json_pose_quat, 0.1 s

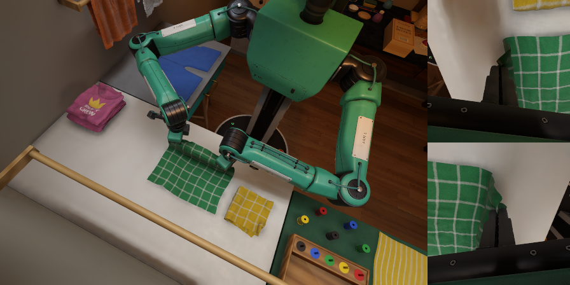R 532 -211 881, -9 -5 -99, -88 -47 11, 2. L 505 17 881, -12 2 -99, 97 -18 -13, 2. Base. Camera 866 102 1664, -45 -21 -87, -56 83 9
{"right": {"position": [0.532, -0.211, 0.881], "rotation": [0.047, 0.856, -0.514, -0.027], "gripper": 0.002}, "left": {"position": [0.505, 0.017, 0.881], "rotation": [0.049, -0.768, -0.637, 0.041], "gripper": 0.002}, "base": [0.000, 0.000, 0.000]}

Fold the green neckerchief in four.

{"right": {"position": [0.552, -0.208, 0.891], "rotation": [0.059, 0.823, -0.564, -0.038], "gripper": 0.004}, "left": {"position": [0.525, 0.020, 0.891], "rotation": [0.057, -0.730, -0.679, 0.052], "gripper": 0.003}}
